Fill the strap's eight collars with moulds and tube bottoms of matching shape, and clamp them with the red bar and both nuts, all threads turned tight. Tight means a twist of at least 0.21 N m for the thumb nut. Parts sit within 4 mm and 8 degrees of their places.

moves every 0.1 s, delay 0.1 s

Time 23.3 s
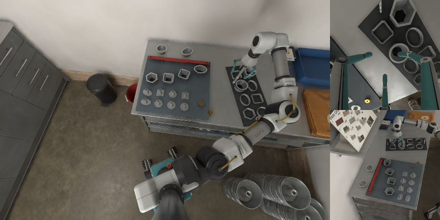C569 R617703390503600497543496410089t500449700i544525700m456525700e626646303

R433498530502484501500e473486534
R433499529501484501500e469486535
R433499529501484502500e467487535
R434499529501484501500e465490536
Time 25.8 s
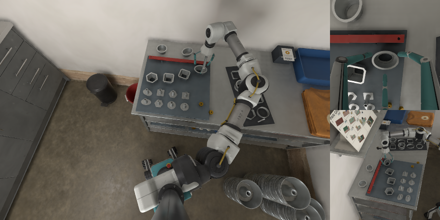C569 R564711415500600500579500439089t500449700i545525700m456525700e597640332

R500523499
R500519498
R500513498
hold
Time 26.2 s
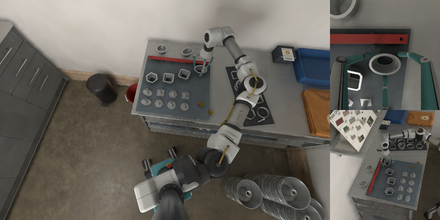C569 R564718415500600500579500439089t500449700i545525700m456525700e598643332

hold
R499499498t500503500i497499500m502499500
Rt500508500i493496500m507496500
Rt500512500i490494500m510494500
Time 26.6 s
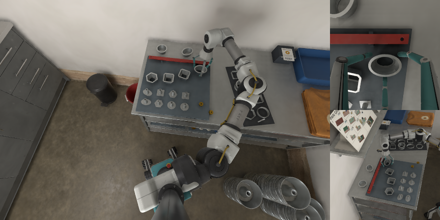C569 R564719415500600500579500439086t500451700i543525700m457525700e598644332

Rt500512500i490494500m510494500
Rt500512500i489494500m511494500
Rt500501500i499500500m501499500
Rt500503499i495497499m506496499
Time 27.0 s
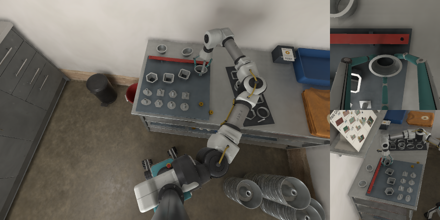C569 R564719415500600500579500439062t500464700i533519700m467519700e598644332

Rt500507498i489494497m512493497
Rt500509498i488494497m513493497
hold
Rm513493497
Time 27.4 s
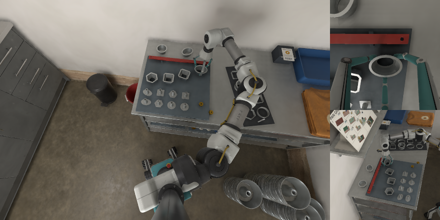C569 R564720415500600500579500439060t500465699i532518699m467519700e598644332

Rt500506499
Ri489496498
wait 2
R499485498
R499472498501501500500
R500457497501505500500
R504450494500510500500
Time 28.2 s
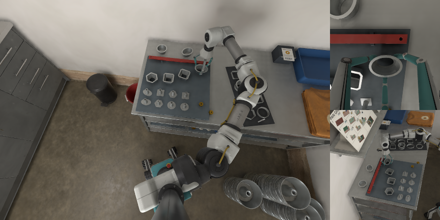C569 R564715415500600500579500439060t500465699i532518699m467519700e598643331

R513451487500515499500i488497498e508483492
R525456479500519499500e518487484
R538468468500522500500e532493473
R549480460500524500500
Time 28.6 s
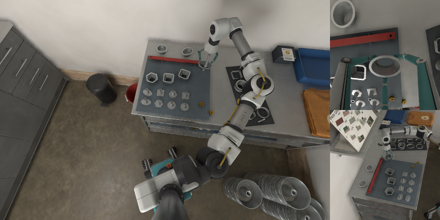C569 R569701412500600501569500427060t500465699i532518699m467519700e601637329

R556491455499525500500
R558496452499526500500
R559498452499526500500m513494497
R559498451500526500500
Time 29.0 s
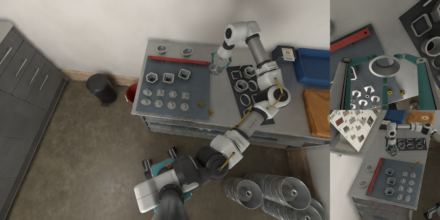C569 R586698398500600500547500412060t500465699i532518699m467519700e615639317

R559499451500526500500
R559499451500526500500
R559498451499526500500
R559498452499526500500
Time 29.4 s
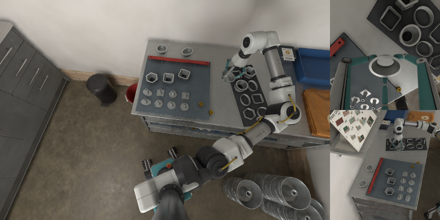C569 R604698384500600501520501402060t500465699i532518699m467519700e627646301

R559498452499526500500
R558499452499526500500t500505499i488497498m514494497e516527458
R558502452499526499500e514526460
R556507454500526499500e513521458
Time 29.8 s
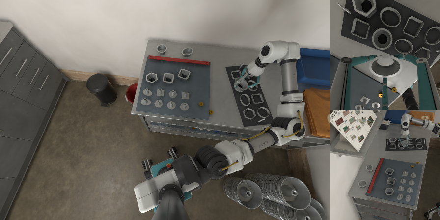C569 R623698370500600501492500400060t500465699i531519699m467519700e634654287

R547518460500524499500e511513460
R537529468500522500500e510503462
R524534479499517500500e508496470
R513534489499512500500e506493480
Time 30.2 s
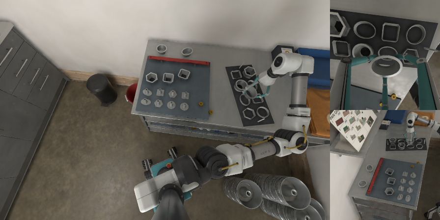C569 R637704359500600501467500406060t500466699i531519699m467519700e637661275

R505524495500507499500e503493490
hold
hold
hold
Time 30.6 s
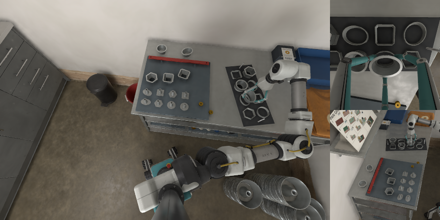C569 R639712357500600500459500409060t500466699i531519699m467519700e639659269

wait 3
Rt500504500m514495497
R499498499
hold
hold
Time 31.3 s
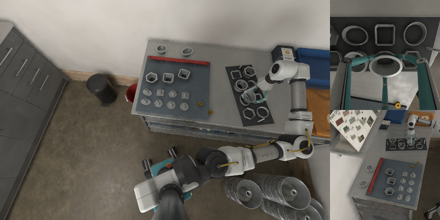C569 R639712357501600500459500409060t500465699i531519699m467519700e639658269

R499505500499499502500
R500512502498498504500
R500517502497498504500i488497498
R500518501
